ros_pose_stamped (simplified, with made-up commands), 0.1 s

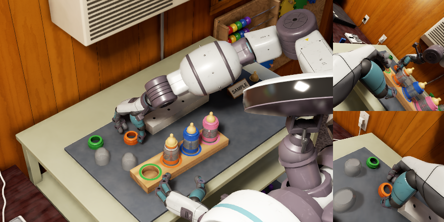R 820 -94 48, 0 1 -100, 99 16 0, 63, tips 22 16 153, 30 99 155, 6 99 155. L 517 -50 93, 70 -68 -22, -70 -72 1, 69, tips 21 -13 153, 29 -102 155, 6 -102 155. Base. Camera -217 691 1269, 56 -51 -66, -67 -74 1
right_pose: {position: {x: 0.8196, y: -0.0938, z: 0.0480}, orientation: {x: -0.650, y: -0.760, z: -0.001, w: 0.004}}
right_gripper: {position: 0.0628}
right_thumb: {thumb_x: 0.0218, thumb_y: 0.0160, thumb_z: 0.1533}
right_index: {index_x: 0.0300, index_y: 0.0993, index_z: 0.1547}
right_middle: {middle_x: 0.0060, middle_y: 0.0991, middle_z: 0.1546}
left_pose: {position: {x: 0.5168, y: -0.0496, z: 0.0928}, orientation: {x: 0.726, y: -0.292, z: 0.576, w: 0.237}}
left_gripper: {position: 0.0688}
left_thumb: {thumb_x: 0.0215, thumb_y: -0.0129, thumb_z: 0.1527}
left_index: {index_x: 0.0294, index_y: -0.1018, index_z: 0.1549}
left_middle: {middle_x: 0.0057, middle_y: -0.1023, middle_z: 0.1548}
base: {forward: 0.0000, left: 0.0000, turn_left: 0.000}

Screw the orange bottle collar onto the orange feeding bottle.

right_pose: {position: {x: 0.8205, y: -0.0932, z: 0.0330}, orientation: {x: -0.650, y: -0.760, z: -0.002, w: 0.003}}
right_gripper: {position: 0.0552}
right_thumb: {thumb_x: 0.0218, thumb_y: 0.0200, thumb_z: 0.1533}
right_index: {index_x: 0.0300, index_y: 0.0943, index_z: 0.1547}
right_middle: {middle_x: 0.0060, middle_y: 0.0941, middle_z: 0.1547}
left_pose: {position: {x: 0.5172, y: -0.0497, z: 0.0927}, orientation: {x: 0.726, y: -0.292, z: 0.576, w: 0.237}}
left_gripper: {position: 0.0694}
left_thumb: {thumb_x: 0.0215, thumb_y: -0.0128, thumb_z: 0.1527}
left_index: {index_x: 0.0294, index_y: -0.1020, index_z: 0.1549}
left_middle: {middle_x: 0.0058, middle_y: -0.1030, middle_z: 0.1550}
base: {forward: 0.0001, left: 0.0001, turn_left: 0.000}
